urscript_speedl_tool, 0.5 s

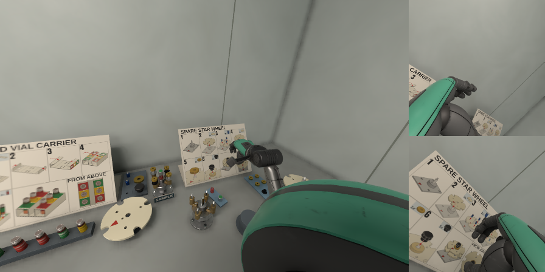R 158 332 524, 0 86 52, -24 -50 83, 41, tips 15 18 124, 23 75 125, 6 75 125, -10 41 66, -21 39 60. L -382 94 128, 85 -1 52, 52 19 -83, 96, tips 15 12 123, 21 -106 124, 4 -106 125, -13 -107 122, -28 -104 102. Base. Head -46 22. Camera 1387, 2 41 91, 100 -5 0

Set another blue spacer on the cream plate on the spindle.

speedl(in_tool([0.267, 0.071, -0.004, -0.02, 0.29, -0.15]), a=5) # right
rq_move(147) # right
set_thumb([0.000, 0.000, 0.000]) # right
set_index([0.000, 0.000, 0.000]) # right
set_middle([0.000, 0.000, 0.000]) # right
set_ring([0.000, 0.000, 0.000]) # right
set_little([0.000, 0.000, 0.000]) # right
speedl(in_tool([0.000, 0.000, 0.000, 0.00, 0.00, 0.00]), a=5) # left
rq_move(0) # left
set_thumb([0.000, 0.000, 0.000]) # left
set_index([0.000, 0.000, 0.000]) # left
set_middle([0.000, 0.000, 0.000]) # left
set_ring([0.000, 0.000, 0.000]) # left
set_little([0.000, 0.000, 0.000]) # left
set_base([0.000, 0.000, 0.000])
set_head([0.00, 0.00])
